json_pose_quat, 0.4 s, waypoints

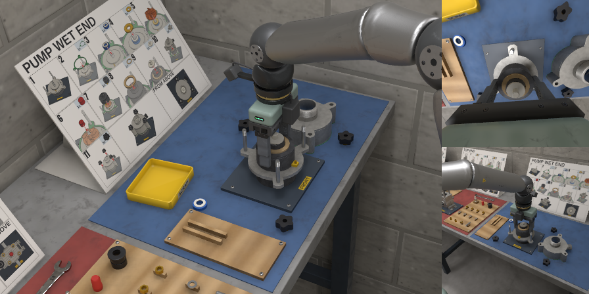R 505 -243 939, 0 0 -100, -1 -100 0, 72. Camera 71 607 1714, 43 -65 -62, -87 -49 -8
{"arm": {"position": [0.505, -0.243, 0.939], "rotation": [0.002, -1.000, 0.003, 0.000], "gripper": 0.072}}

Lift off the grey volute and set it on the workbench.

{"arm": {"position": [0.505, -0.243, 0.955], "rotation": [0.004, -1.000, 0.003, -0.001], "gripper": 0.062}}
